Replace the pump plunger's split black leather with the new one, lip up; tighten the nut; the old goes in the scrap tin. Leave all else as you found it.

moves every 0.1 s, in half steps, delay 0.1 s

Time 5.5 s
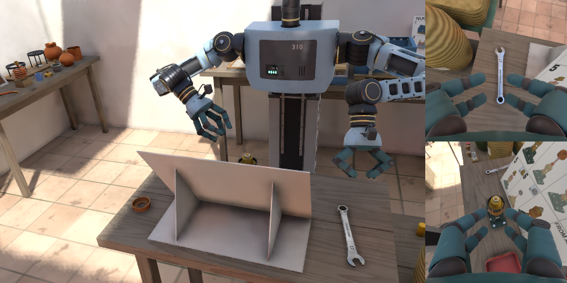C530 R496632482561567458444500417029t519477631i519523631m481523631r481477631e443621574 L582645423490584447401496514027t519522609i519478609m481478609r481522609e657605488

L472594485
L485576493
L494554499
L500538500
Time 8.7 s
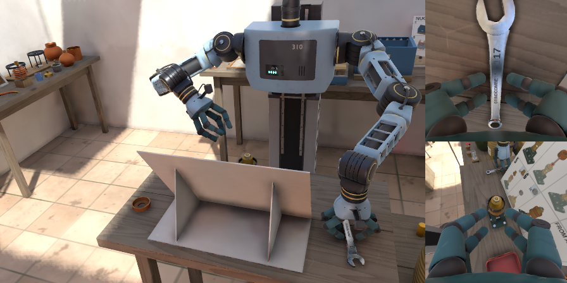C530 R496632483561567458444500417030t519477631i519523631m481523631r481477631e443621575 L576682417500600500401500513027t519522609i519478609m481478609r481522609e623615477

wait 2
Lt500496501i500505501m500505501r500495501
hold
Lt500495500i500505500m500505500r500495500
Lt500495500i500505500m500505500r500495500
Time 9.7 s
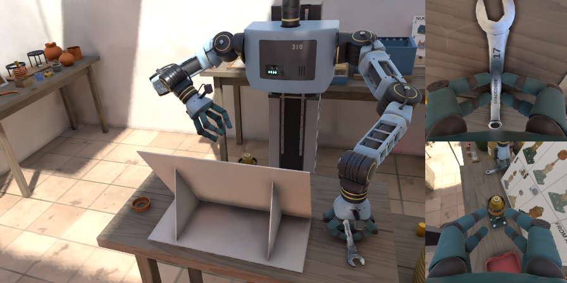C530 R496632483561567458444500417030t519477631i519523631m481523631r481477631e443621575 L576682417500600500401500513011t519513609i519486609m481486610r481514609e623616477

Lt500498498i500504497m500504497r500497497
hold
Lt500497498i500504498m500505498r500496498
Li500505497
Lt500496498m500505498r500495498
Li500506496
Lt500495497i500507496m500506497r500494497
hold
Lt500494496i500508495m500508496r500493496
hold
L502498501i500509494m500509495r500492495
L502496501t500493495i500510493m500509494r500491494
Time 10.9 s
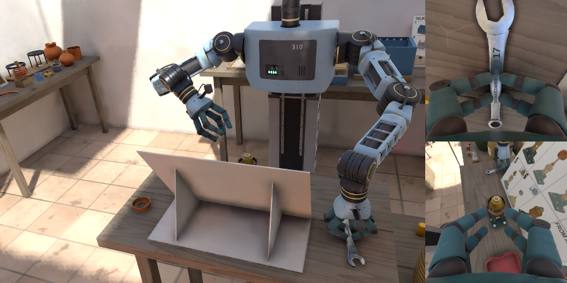C530 R496632483561567458444500417030t519477631i519523631m481523631r481477631e443621575 L576681417500600500401500513008t519512609i519488609m481488609r481511608e623615477

L502490501500498500500
L502484501i500511492m500510493r500490493
L501472503
L502462504500502500500
L502438508500506500500
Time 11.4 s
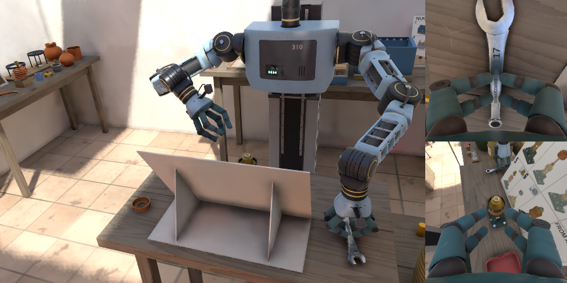C530 R496632483561567458444500417030t519477631i519523631m481523631r481477631e443621575 L576679417500600500401500512008t519512609i519488609m481488609r481511608e624615477

L501416517500514500500
L500406539500524500500
L499410567502534501500
L499422595502542501500
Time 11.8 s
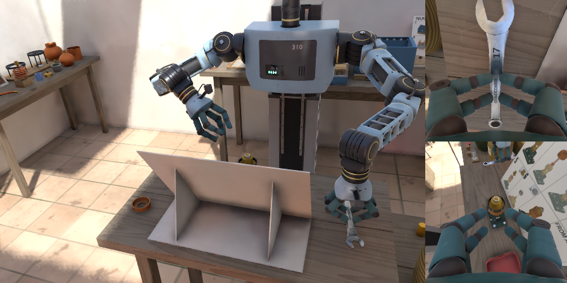C530 R496632483561567458444500417030t519477631i519523631m481523631r481477631e443621575 L576667421500600499402500521008t519512609i519488609m481488609r481511608e628611477

L500434617502546501500
L501442629503548499500
L498446634503548499500
L491450635503550499500
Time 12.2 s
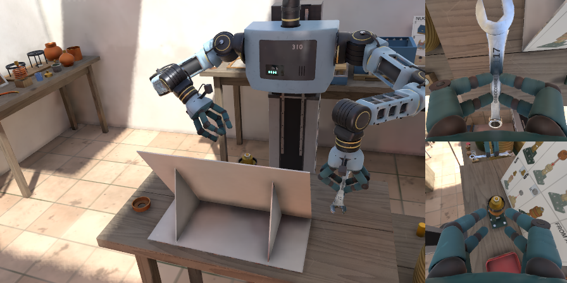C530 R496632483561567458444500417030t519477631i519523631m481523631r481477631e443621575 L576656438499600499410500544008t519512609i519488609m481488609r481511608e640608479

L483454628503550499500
L476464605503550499500
L474474578503550499500
L471482555503552499500
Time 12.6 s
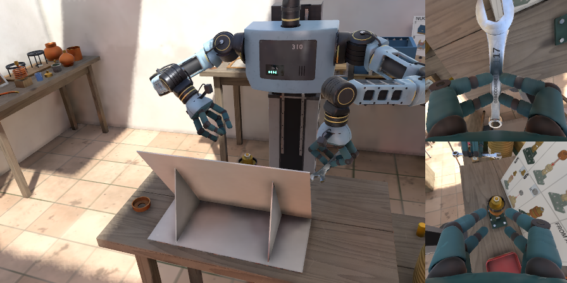C530 R496632483561567458444500417030t519477631i519523631m481523631r481477631e443621575 L573649457499600499425500567008t519512609i519488609m481488609r481511608e645607481

L470486542503552499500
L468490534503550499500
L465490530500550500500
L462492528500550500500
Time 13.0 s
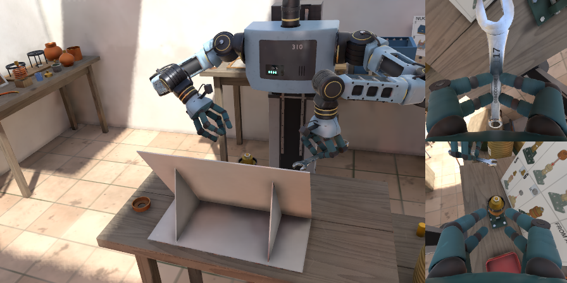C530 R496632483561567458444500417030t519477631i519523631m481523631r481477631e443621575 L568647463500600500447500585008t519512609i519488609m481488609r481511608e642607480

L460492527499550502500
L459494525501550503500
L462494521501550503500
L463496519502550501500
